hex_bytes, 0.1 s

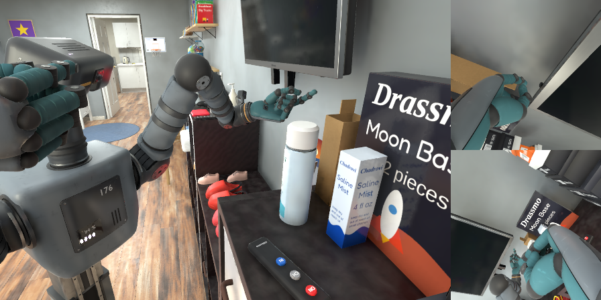R -155 24 258, 25 -14 96, 96 13 -24, 0, tips 21 44 80, 17 47 124, 6 44 74, -10 40 66, -22 39 59. L 179 105 684, 39 -77 -51, -90 -44 -3, 0, tips 33 -78 94, 29 -110 121, 5 -41 64, -10 -37 58, -22 -37 54. Camera 392, 0 39 92, 100 1 0

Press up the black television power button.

8007FC7FF800800800FFF8008008008008008008008008008008008008008008007F67D27FF7978A47FEFFF800800800800800800800800800800800800800800800
